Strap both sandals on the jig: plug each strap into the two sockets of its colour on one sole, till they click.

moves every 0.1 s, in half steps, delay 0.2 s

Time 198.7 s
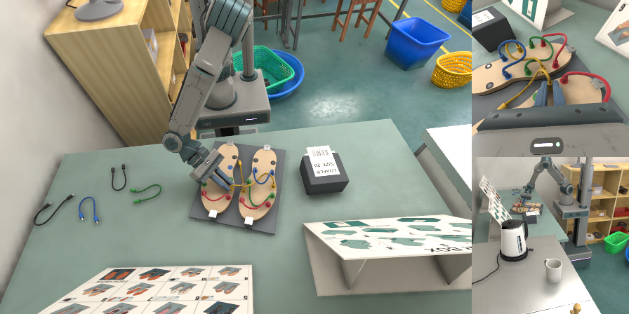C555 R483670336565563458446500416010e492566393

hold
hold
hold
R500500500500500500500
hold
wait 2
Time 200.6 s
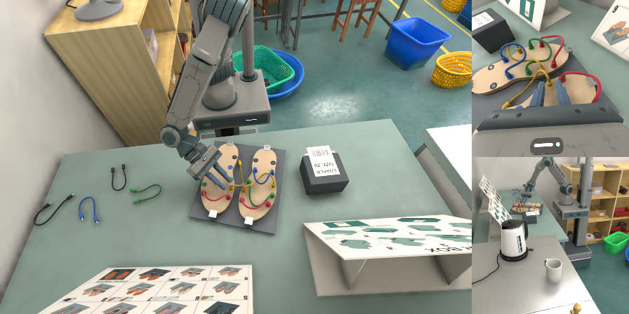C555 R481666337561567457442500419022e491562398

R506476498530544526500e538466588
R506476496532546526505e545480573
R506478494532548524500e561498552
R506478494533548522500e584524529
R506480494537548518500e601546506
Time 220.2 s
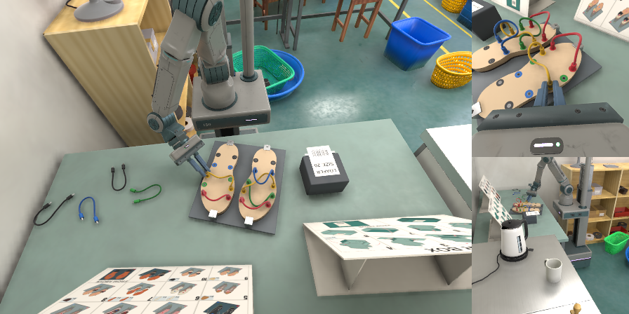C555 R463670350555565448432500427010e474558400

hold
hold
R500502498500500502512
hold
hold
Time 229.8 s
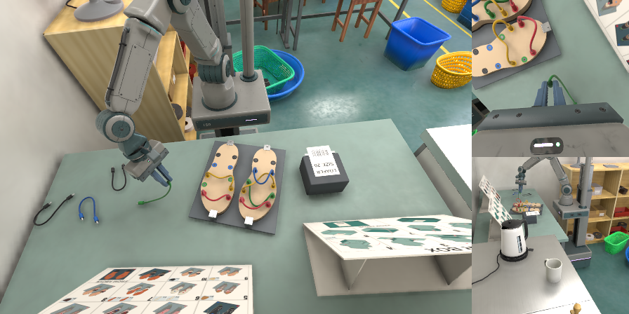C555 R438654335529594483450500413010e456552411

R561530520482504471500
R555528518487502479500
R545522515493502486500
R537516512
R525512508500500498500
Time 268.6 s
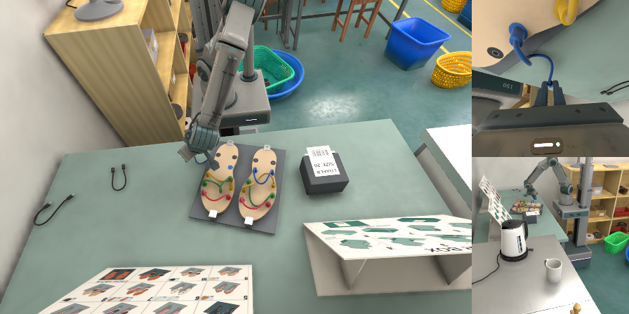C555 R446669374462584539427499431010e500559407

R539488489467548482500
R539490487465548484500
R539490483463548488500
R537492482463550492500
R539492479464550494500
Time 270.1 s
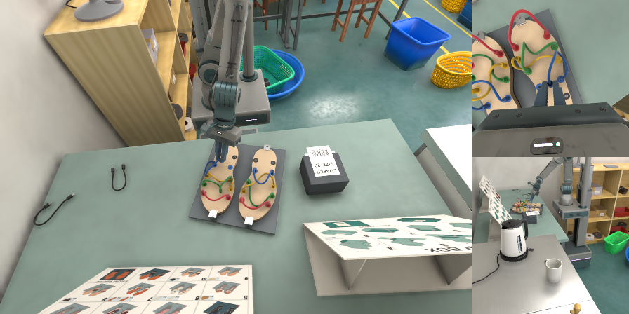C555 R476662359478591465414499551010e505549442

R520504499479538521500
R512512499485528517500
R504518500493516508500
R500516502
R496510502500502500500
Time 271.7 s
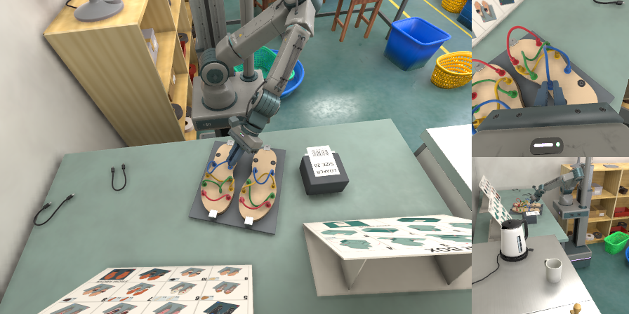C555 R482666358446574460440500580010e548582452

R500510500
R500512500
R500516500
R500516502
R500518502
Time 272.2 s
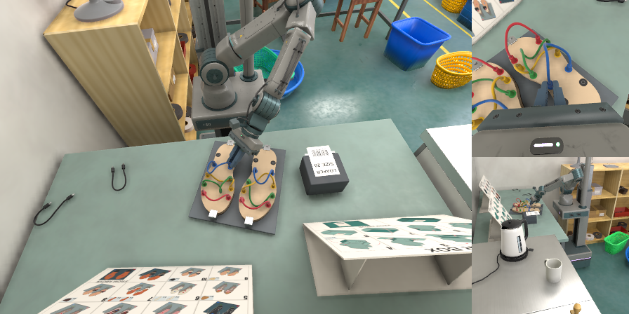C555 R483668357446573459440500580010e549584451

R500518502
R500522502
R500528502
R500532502
R500502498500500500500
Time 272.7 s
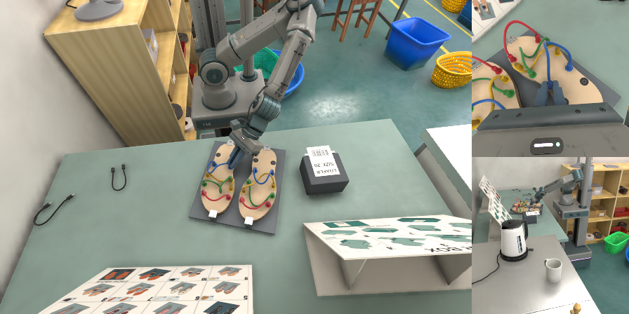C555 R482669357445572458440501580010e550585451

R500502500504500496500
hold
hold
R500502500502500500500
hold
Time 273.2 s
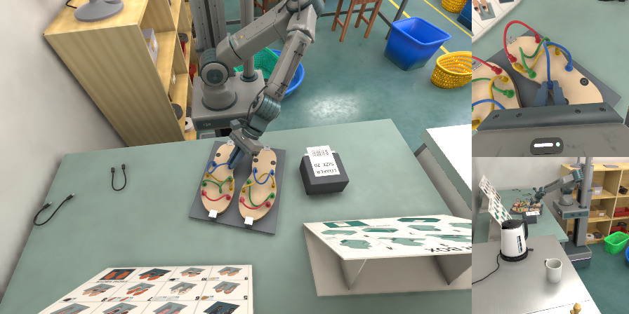C555 R482669357446573458440501580010e549585451

R500500500500500500500
hold
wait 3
R500500500500500500512
hold
hold
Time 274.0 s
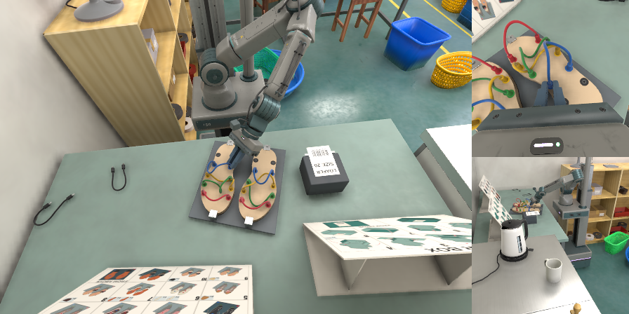C555 R482669357445572458439500580010e549585451

hold
R502496502
R506490506504500498500
R507474510506498496503
R503454510508496493500
R487432509509488489506
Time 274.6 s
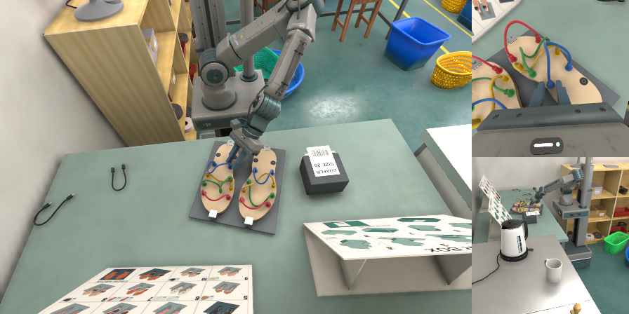C555 R483668358446573459440500580022e549584452

R466416504515480483500
R446406501521476477509
R434404500526472474500
R424414499528470474504
R410432500530470474500
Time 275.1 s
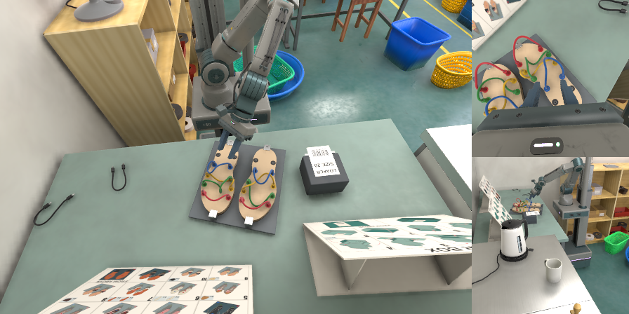C555 R478651360460583462430499572040e529562455

R396456501533470476500
R386480501533470478500
R384494502533470482500
R392498503531472484500e287496466
R398496503529474486500e300516473
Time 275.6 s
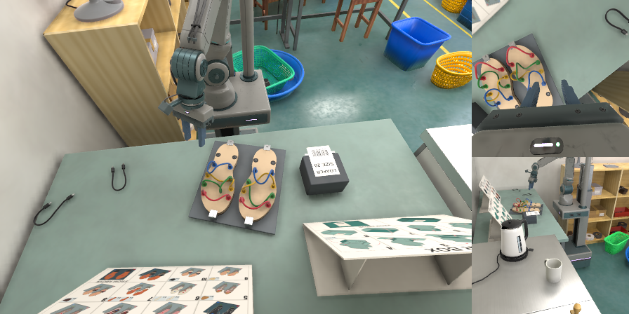C555 R455637360488597480414500551044e486543448

R394502503531474488500e317536464
R382502502535472490500e333552453
R372504502539468489500e352566441
R372504502540468491500e377572434
R378512504540468493500e399576430
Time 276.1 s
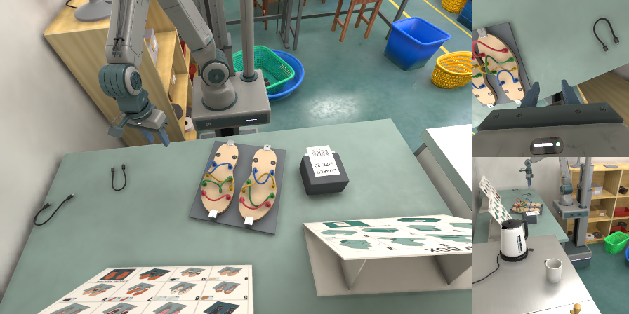C555 R427637361502600507404500529044e438548438

R384522506542468495500e419578425
R400548504542466499500
R414572502542466501500
R426592503540466503500
R432602504540468505500
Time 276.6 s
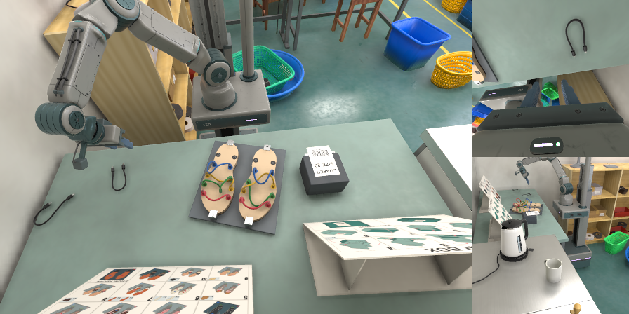C555 R397642362502591542400501501044e413567421

R446600507537470508500
R459592511533472508500e490566443
R475568512522478507500
R489544511514486505500
R497520508506492504500
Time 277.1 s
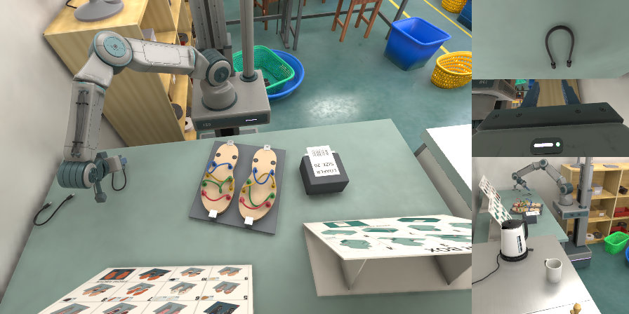C555 R381665363484571568403502475044e404588403

R500508504
hold
hold
hold
R500502500500500500482
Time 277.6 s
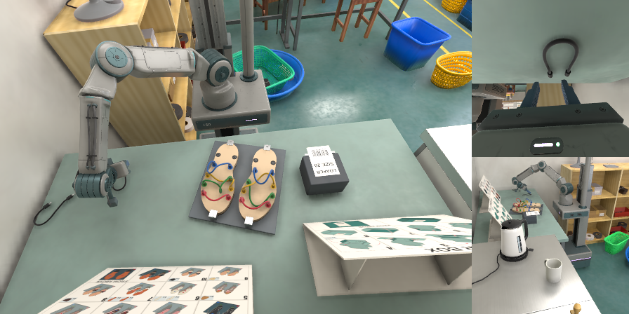C555 R380671365477566572405501469044e404592400

R500506502500500502500
R498510504
R498512504
R498512504
R498510504
R498510506e488510507
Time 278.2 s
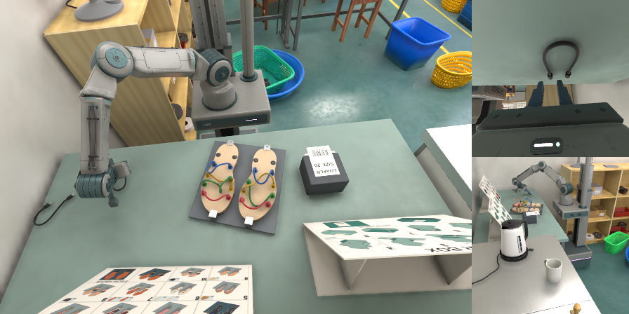C555 R380673365477566572405500469026e404592400

R498510506500498500500e483514509
R498512504e485514509
R498510504e490510505
R500510504
R500508504
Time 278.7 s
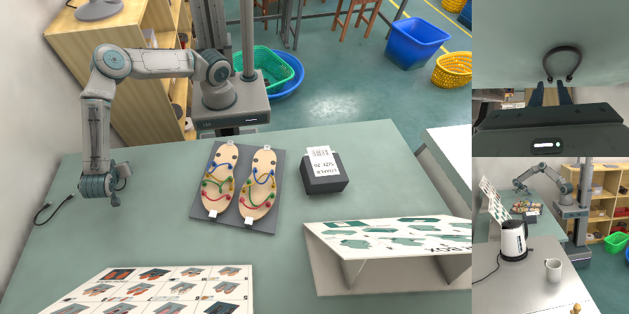C555 R379676367476566571405500468026e401595402

R500508502
R498510502
R498510502
R500500500
hold
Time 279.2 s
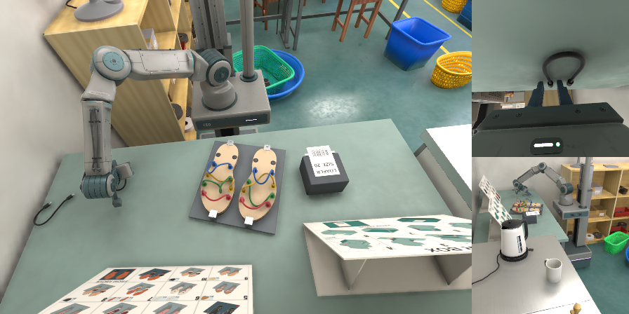C555 R379678367476566571405500468026e400596402

hold
hold
hold
hold
R500500500500500500474
hold
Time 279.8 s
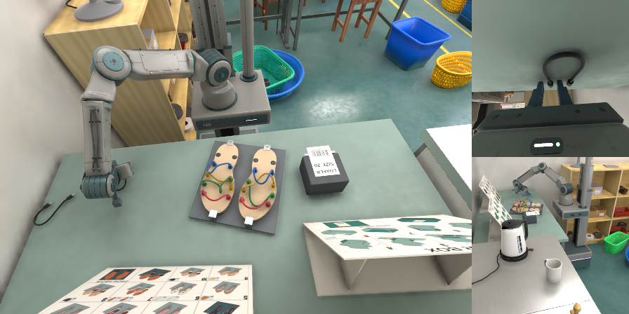C555 R379678367476566571405500468026e400596402

hold
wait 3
R504490500
R508476501496502500500
R516458503494504500500
R522444503492506499500
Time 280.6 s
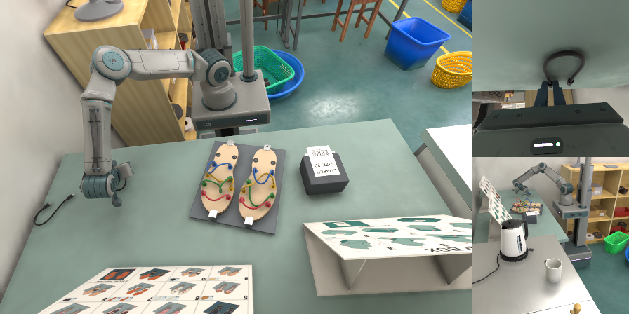C555 R380677367476566571405500468010e400596402

R528426502492506497500
R536408504490506495500
R545392507486508495500e533422546
R555384510484510495500
R569386518482510495500
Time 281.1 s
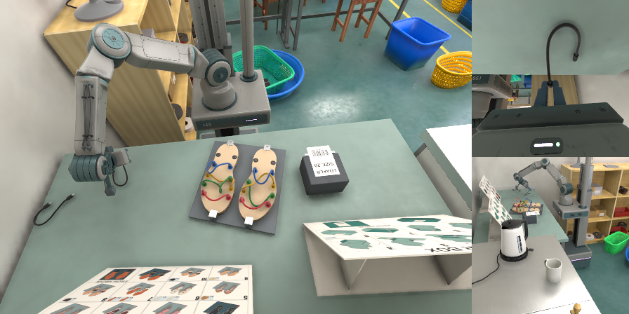C555 R386659368481572567404500472010e403584409

R582394525482510495500
R592410534482512495500e567416570
R603426541482512495500
R613444549480512495500
R618460554482512495500e609424581
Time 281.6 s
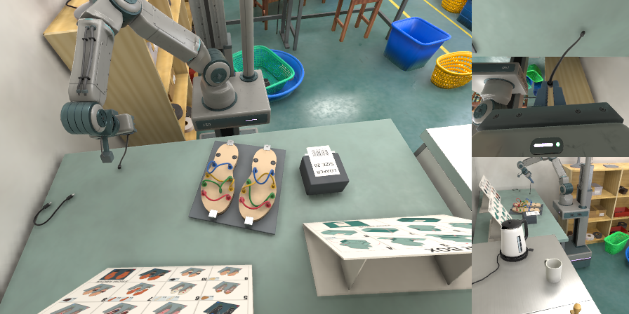C555 R405634374489583555402499481010e416563424

R601480550486510497500
R579492539490508499500
R562498532490506499500
R558498532490506497500
R560500530492504499500
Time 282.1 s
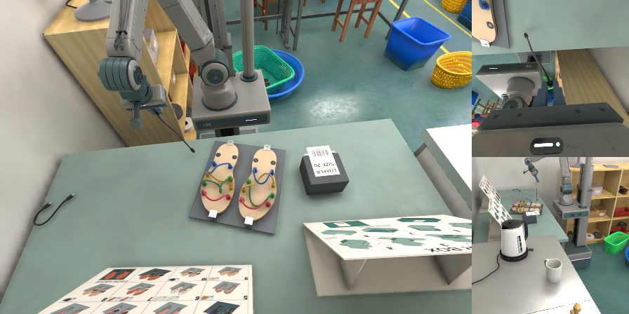C555 R430627385494590544401499489010e441546441

R556504526494504498500e692492490
R552504523494504500500e666508491
R550498523492504501500e623514510
R548498525492504501500e601518518
R550500525494504498500
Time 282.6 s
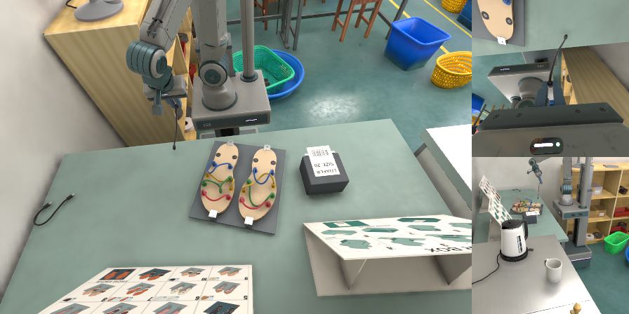C555 R444627392497593538400500493010e480542444

R574500529492506499500
R608500535486508499500
R640500531482510501500e638564585
R652500524480512499500e616570595
R651500508480512497500e592570590
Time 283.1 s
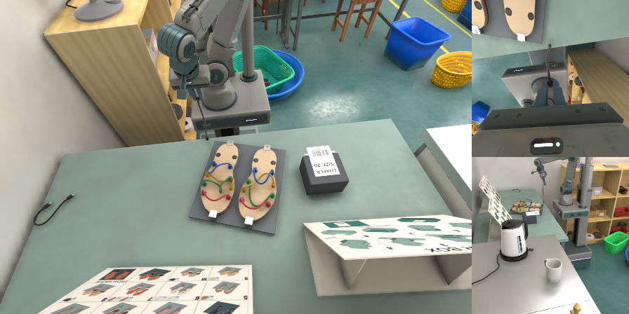C555 R464627400499596528400499498010e508550452

R652500494480512499500e566562584
R655502478482512499500e550558567
R656502468482512499500e547558547
R658502460480512499500e552562531
R659502456480512501500e551562521
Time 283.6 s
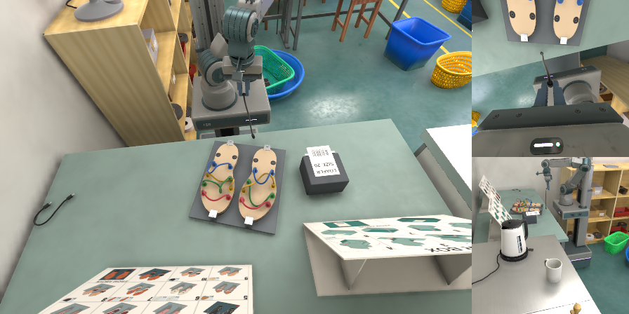C555 R501627399500599511400499508010e531567473

R654510458480512501500e551564513
R648520460480512501500e549566511
R630530466478510501500e545568509
R608536467478510501500e539568510
R574544467476512504500
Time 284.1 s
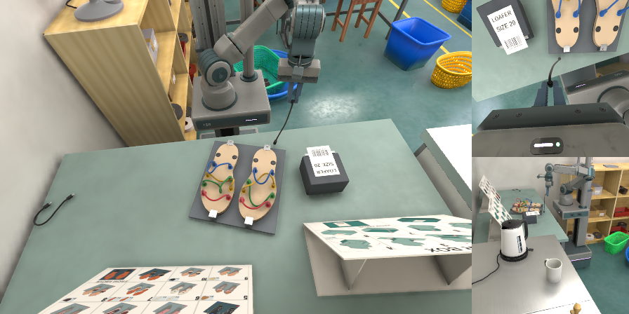C555 R539629389497600493402499518010e544583479

R542548467474512504500
R504554468472512506500
R472560468470512508500
R440562466470510508500e520576525
R411558462469510510500
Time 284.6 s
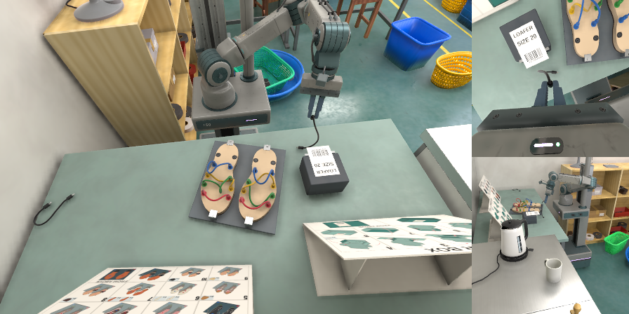C555 R551641381492596472404500527010e552600483

R391552459469510510500
R383548459469510512500e514560501
R387544461473508512500e515552491
R395540465477508510500e515542481
R410536470482506507500e514532475
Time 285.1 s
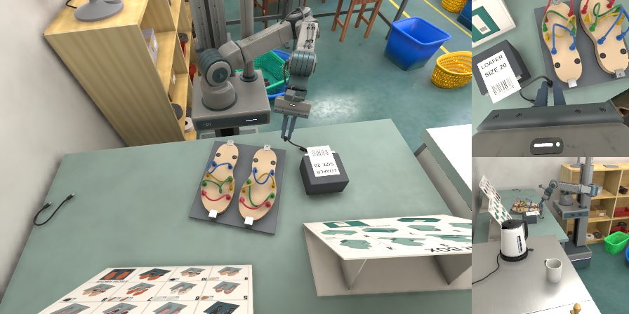C555 R528654372481584449406500535010e556617487

R424530477486504507500
R441524482490504505500
R455518485494502502500
R469514490
R482508493
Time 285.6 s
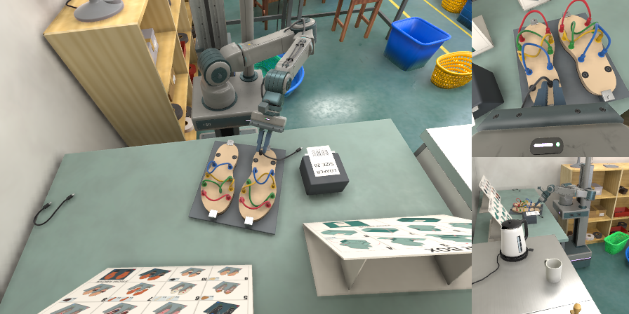C555 R509662365474575439408500539010e560624481

R490504499
hold
hold
hold
hold
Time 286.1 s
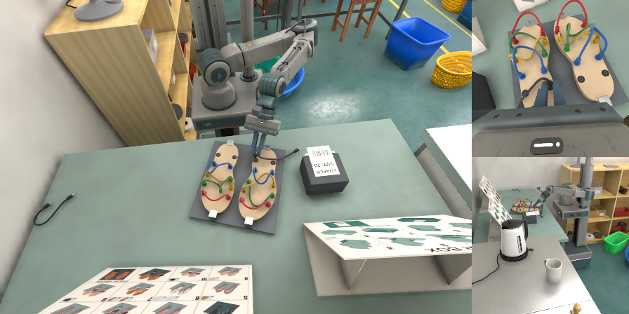C555 R505664364474575439408500539010e561624477

hold
hold
hold
hold
hold
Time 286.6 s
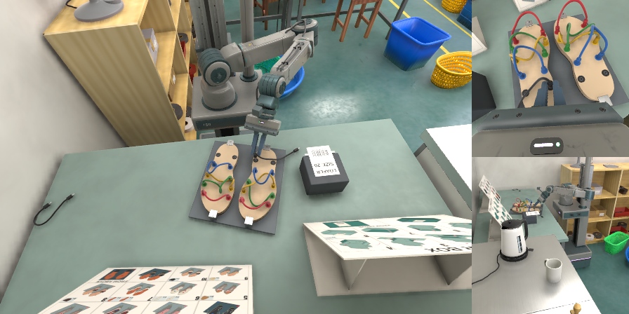C555 R505664364474575439408500539010e561624478

hold
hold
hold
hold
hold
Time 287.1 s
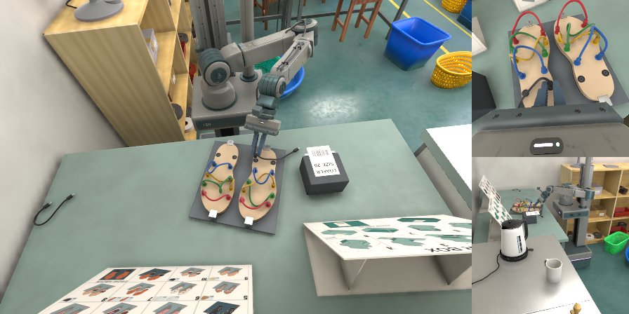C555 R505664364474575439408500539010e561624478

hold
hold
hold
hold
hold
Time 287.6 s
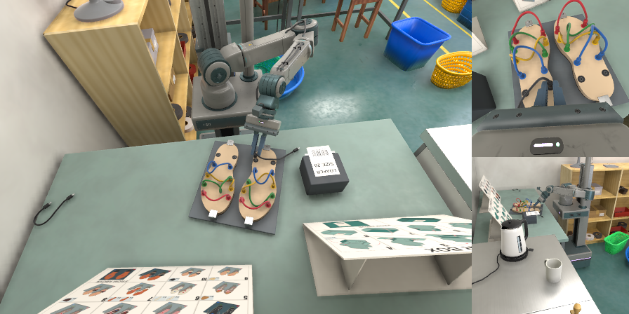C555 R505664364474575439408500539010e561624478

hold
R500502498498500500500
R500506498
R502510500498500502500
R502510500
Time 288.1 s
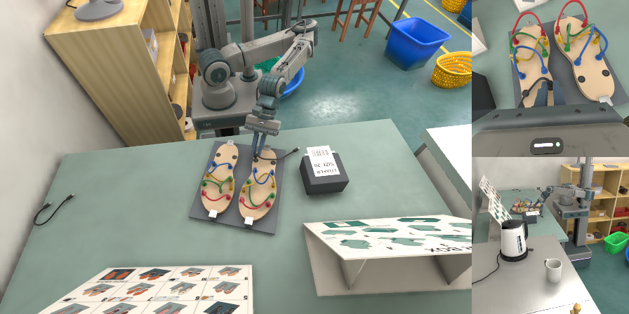C555 R505664364474574439408500539010e561624478

R502510500
R500510500
R498512500
R498512500
R498514500
